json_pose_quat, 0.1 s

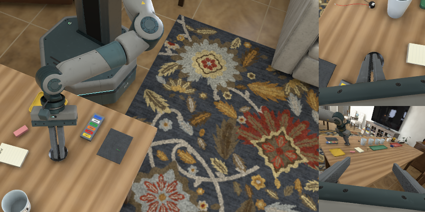R 645 -62 226, 56 78 -26, 83 -55 13, 128. L 750 521 22, 40 30 -86, 60 -80 0, 7. Camera 1008 937 1070, -48 -20 -85, -52 85 10
{"right": {"position": [0.645, -0.062, 0.226], "rotation": [0.239, -0.680, -0.411, -0.558], "gripper": 0.128}, "left": {"position": [0.750, 0.521, 0.022], "rotation": [0.080, -0.916, -0.306, -0.247], "gripper": 0.007}}

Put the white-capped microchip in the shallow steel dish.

{"left": {"rotation": [0.080, -0.916, -0.306, -0.248], "gripper": 0.016}}
